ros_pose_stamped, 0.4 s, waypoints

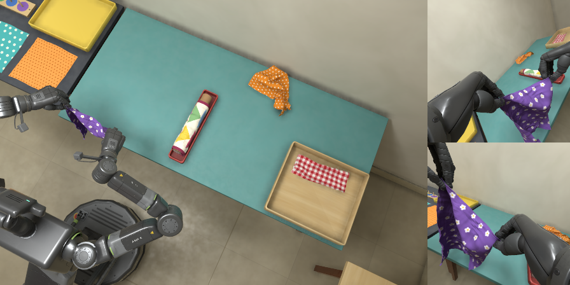R 491 -62 280, 23 46 -85, 96 4 28, 0, tips 15 41 125, 22 51 126, 4 50 125, -13 47 122, -28 49 110. L 511 104 376, 25 -27 -93, -82 45 -35, 0, tips 15 -40 125, 21 -51 126, 4 -47 126, -12 -47 122, -27 -49 110. Base. Camera 291 -616 1626, 25 11 -96, 43 -90 1
right_pose: {position: {x: 0.4913, y: -0.0617, z: 0.2801}, orientation: {x: -0.641, y: -0.719, z: -0.260, w: 0.070}}
right_gripper: {position: 0.0000}
right_thumb: {thumb_x: 0.0147, thumb_y: 0.0414, thumb_z: 0.1246}
right_index: {index_x: 0.0219, index_y: 0.0510, index_z: 0.1258}
right_middle: {middle_x: 0.0036, middle_y: 0.0502, middle_z: 0.1251}
right_ring: {ring_x: -0.0126, ring_y: 0.0468, ring_z: 0.1217}
right_little: {little_x: -0.0278, little_y: 0.0490, little_z: 0.1096}
left_pose: {position: {x: 0.5107, y: 0.1039, z: 0.3765}, orientation: {x: -0.489, y: 0.851, z: -0.184, w: 0.042}}
left_gripper: {position: 0.0000}
left_thumb: {thumb_x: 0.0148, thumb_y: -0.0397, thumb_z: 0.1251}
left_index: {index_x: 0.0209, index_y: -0.0511, index_z: 0.1258}
left_middle: {middle_x: 0.0042, middle_y: -0.0474, middle_z: 0.1259}
left_ring: {ring_x: -0.0124, ring_y: -0.0473, ring_z: 0.1217}
left_little: {little_x: -0.0271, little_y: -0.0486, little_z: 0.1096}
base: {forward: 0.0000, left: 0.0000, turn_left: 0.000}

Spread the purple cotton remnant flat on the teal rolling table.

right_pose: {position: {x: 0.4838, y: -0.0784, z: 0.3112}, orientation: {x: -0.643, y: -0.736, z: -0.210, w: -0.013}}
right_gripper: {position: 0.0009}
right_thumb: {thumb_x: 0.0165, thumb_y: 0.0552, thumb_z: 0.1194}
right_index: {index_x: 0.0204, index_y: 0.0418, index_z: 0.1221}
right_middle: {middle_x: 0.0040, middle_y: 0.0474, middle_z: 0.1240}
right_ring: {ring_x: -0.0126, ring_y: 0.0473, ring_z: 0.1216}
right_little: {little_x: -0.0278, little_y: 0.0489, little_z: 0.1096}
left_pose: {position: {x: 0.4933, y: 0.1088, z: 0.3663}, orientation: {x: -0.564, y: 0.805, z: -0.167, w: 0.078}}
left_thumb: {thumb_x: 0.0163, thumb_y: -0.0552, thumb_z: 0.1198}
left_index: {index_x: 0.0200, index_y: -0.0426, index_z: 0.1226}
left_middle: {middle_x: 0.0046, middle_y: -0.0436, middle_z: 0.1237}
left_ring: {ring_x: -0.0124, ring_y: -0.0479, ring_z: 0.1216}
left_little: {little_x: -0.0270, little_y: -0.0486, little_z: 0.1096}
